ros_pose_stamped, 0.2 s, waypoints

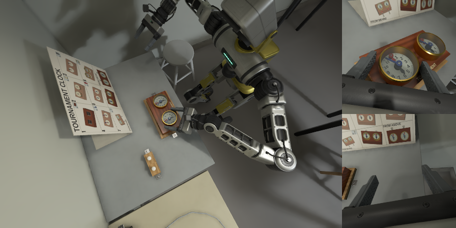R 444 -297 955, 81 14 -57, 18 -98 0, 87. L 483 116 873, 62 -62 -49, -71 -71 0, 87. Base. Camera 595 317 1578, -17 -29 -94, -89 45 2
right_pose: {position: {x: 0.4438, y: -0.2973, z: 0.9547}, orientation: {x: -0.883, y: -0.078, z: -0.460, w: 0.041}}
right_gripper: {position: 0.0872}
left_pose: {position: {x: 0.4828, y: 0.1159, z: 0.8727}, orientation: {x: 0.797, y: -0.329, z: 0.467, w: 0.195}}
left_gripper: {position: 0.0873}
base: {forward: 0.0000, left: 0.0000, turn_left: 0.000}

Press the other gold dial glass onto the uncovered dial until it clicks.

right_pose: {position: {x: 0.4439, y: -0.2974, z: 0.9542}, orientation: {x: -0.883, y: -0.078, z: -0.460, w: 0.041}}
left_pose: {position: {x: 0.4838, y: 0.1146, z: 0.8728}, orientation: {x: 0.819, y: -0.344, z: 0.424, w: 0.176}}
base: {forward: -0.0001, left: 0.0001, turn_left: 0.000}
